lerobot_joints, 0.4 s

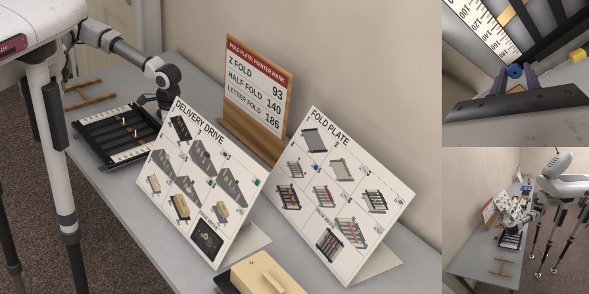R joints -38 90 106 128 100 77 -42, 575 -154 836, 1 0 -100, 75 66 1, 35. Torso joints 673. Base. Camera -598 -1050 1909, 69 41 -60, 53 -84 3
{"j1.pos": -38.2, "j2.pos": 90.1, "j3.pos": 106.1, "j4.pos": 128.0, "j5.pos": 100.4, "j6.pos": 77.4, "j7.pos": -42.1, "grip.pos": 32, "t1.pos": 673.1, "forward.pos": 0.0, "left.pos": 0.0, "turn_left.pos": 0.0}

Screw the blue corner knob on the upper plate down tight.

{"j1.pos": -39.4, "j2.pos": 84.5, "j3.pos": 103.9, "j4.pos": 127.6, "j5.pos": 103.1, "j6.pos": 82.7, "j7.pos": -94.9, "grip.pos": 32, "t1.pos": 676.8, "forward.pos": 0.0, "left.pos": -0.1, "turn_left.pos": 0.0}
